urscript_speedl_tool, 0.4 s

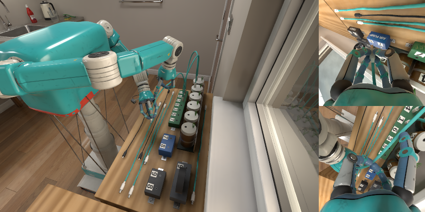R 10 443 650, -13 98 16, 79 20 -58, 0, tips 0 -7 112, 76 0 122, 0 7 112, -75 0 122. L -59 544 549, 24 65 -72, -20 76 62, 8, tips 0 12 123, 11 0 123, 0 -9 123, -11 0 123. Base. Camera 672, -2 66 75, 100 4 0

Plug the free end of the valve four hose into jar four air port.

speedl(in_tool([0.000, 0.000, 0.000, 0.00, 0.00, 0.00]), a=5) # right
rq_move(255) # right
set_thumb([0.000, 0.000, 0.000]) # right
set_index([0.000, 0.000, 0.000]) # right
set_middle([0.000, 0.000, 0.000]) # right
set_ring([0.000, 0.000, 0.000]) # right
speedl(in_tool([0.000, 0.000, 0.000, 0.00, 0.00, 0.00]), a=5) # left
rq_move(255) # left
set_thumb([0.000, -0.011, -0.010]) # left
set_index([-0.012, 0.000, -0.015]) # left
set_middle([0.000, 0.012, -0.009]) # left
set_ring([0.011, 0.000, -0.013]) # left
set_base([0.000, 0.000, 0.000])
